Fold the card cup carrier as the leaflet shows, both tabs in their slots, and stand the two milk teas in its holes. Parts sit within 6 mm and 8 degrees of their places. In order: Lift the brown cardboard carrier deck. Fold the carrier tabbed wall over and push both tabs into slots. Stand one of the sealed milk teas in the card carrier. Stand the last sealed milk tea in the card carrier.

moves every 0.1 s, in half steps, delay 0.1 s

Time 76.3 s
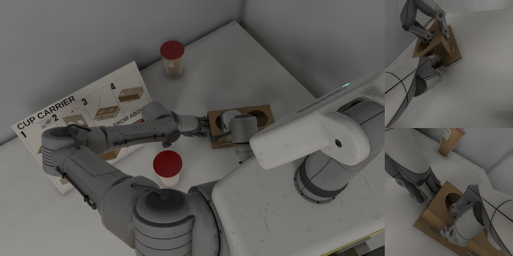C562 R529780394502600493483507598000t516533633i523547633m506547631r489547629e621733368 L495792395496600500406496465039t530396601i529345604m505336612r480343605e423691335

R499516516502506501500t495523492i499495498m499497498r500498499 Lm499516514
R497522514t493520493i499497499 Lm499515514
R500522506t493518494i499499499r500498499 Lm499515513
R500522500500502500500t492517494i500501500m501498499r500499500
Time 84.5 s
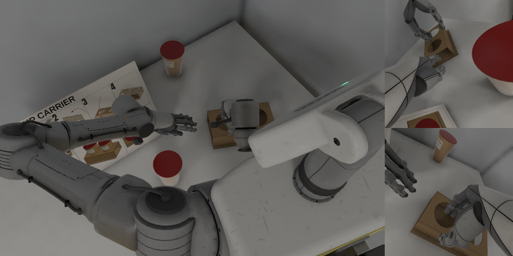C562 R529764395502599489486511598045t514520634i525581636m506582635r488582631e617732372 L474774387492600497407491465040t530396601i529345604m505335610r481343605e408671326

Rt494464497i501540491m501529496r501522498
Rt493452487i500547484m500545487r500543490
Rt495457481i499538481m500547480r500549481
Rt497474483i499521486m499530483r500539479
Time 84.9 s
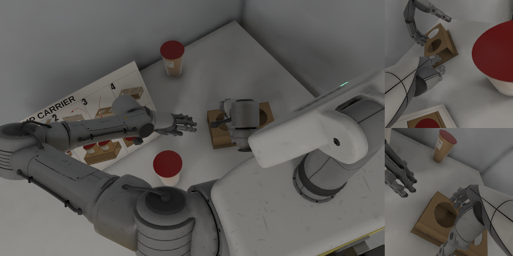C562 R529764395502599489486511598104t507478628i525626624m507618628r489614626e617732372 L474774387492600497407491465040t530396601i529345604m505335610r481343605e408671326

Ri500511491m500514490
Rt500496496m500506495
Rm500504497
R495490502502494505500t500502501i500496505m500497504r500496504 L484492505
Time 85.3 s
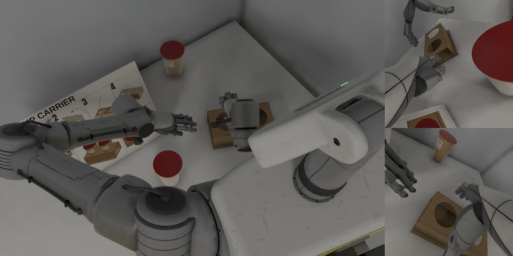C562 R529764395502599489486511598104t506461615i525642612m507641614r489643608e617732372 L474774387492600497407491465040t530396601i529345604m505335610r481343605e408671326

R482472509507484517500t501506503i500492508m500492508r500492508 L451480519
R467460503507474530500t501508507i500489510m500488510r500490510 L426472530
R450454487501464539500t501511509i500488509m500488509r500489510 L419470531
R436458465491458544500t501512508i500489509m500489509r500489509e528488510 L436474525
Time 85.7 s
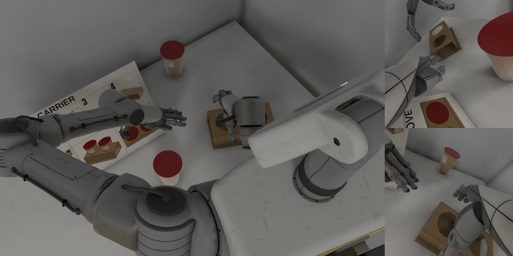C562 R523758395489599491472505596104t506468620i525633621m506632622r489634617e621730374 L462770391492600498407492465040t530396601i529345604m505335610r481343605e407666326

R430466444481458544500t501512506i500489508m500489508r500489508e522492503 L471486511
R432476432474464546500i500495504m500496504r500494504e518500491
R437480430471470547500i500495503m500495503r500494504e515508480
R446484437468478548500t500503500m500498501r500497502e515514469
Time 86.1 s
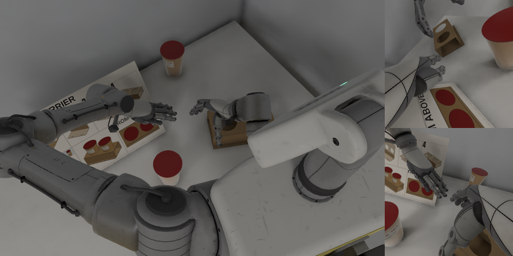C562 R507752383465589472445504583104t508481629i525622630m506622631r489623626e625729374 L456768394492600497407492465040t530396601i529345604m505335610r481343605e406664324

R451484445468486548500t499494498i500495502m500496501e514518460
R462484457472492545500t499510503i499489503m500494501
R472488469476498538500t500502500i499500500m500500501
R485490482485502526500t500507502i500498501m500499501
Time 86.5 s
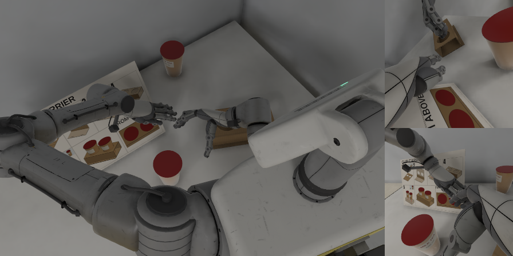C562 R496748372444567451436501576104t508484630i525613633m506616632r489620628e627732367 L456768394492600497407491465040t530396601i529345604m505335610r481343605e406664325

R494496492491502514500t500497499i501506498m500503499
hold
hold
R503498499m500501500
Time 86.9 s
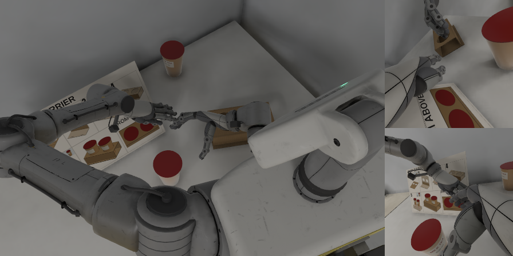C562 R495747371438559448436500577104t508484630i525619631m506619632r489620628e628734362 L456768394492600497407491465040t530396601i529345604m505335610r481343605e406664325

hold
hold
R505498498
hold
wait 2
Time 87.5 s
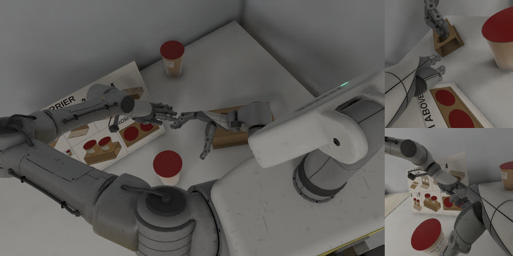C562 R495747371438559448436500577104t508484629i525619631m506619632r489620628e629734362 L456768394492600497407491465040t530396601i529345604m505335610r481343605e406664325

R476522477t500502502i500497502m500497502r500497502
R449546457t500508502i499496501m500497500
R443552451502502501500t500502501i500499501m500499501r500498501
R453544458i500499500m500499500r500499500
